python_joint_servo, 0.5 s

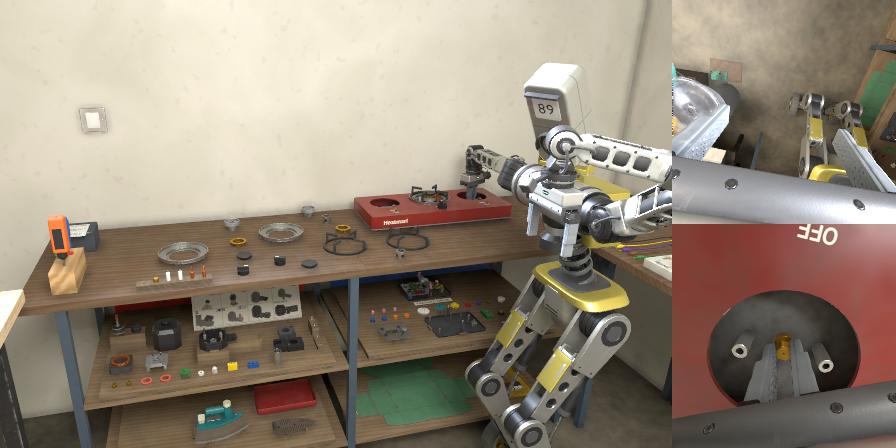R joints 111 127 -90 42 -111 92 159, -101 -759 45, 0 0 -100, 91 43 0, 14. L joints 0 124 25 106 131 -101 28, 321 346 344, 0 0 -100, 0 -100 0, 110. Torso joints 377. Base. Camera 1035 1287 789, -24 -90 -35, -97 25 1
right.servo_j([1.933, 2.225, -1.572, 0.735, -1.930, 1.601, 2.779])
right.gripper.move(0.014)
left.servo_j([0.009, 2.163, 0.443, 1.854, 2.278, -1.765, 0.491])
left.gripper.move(0.110)
torso.move(0.377)
base.move(0.000, 0.000, 0.000)

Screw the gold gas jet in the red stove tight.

right.servo_j([1.932, 2.226, -1.572, 0.736, -1.931, 1.599, 2.794])
right.gripper.move(0.029)
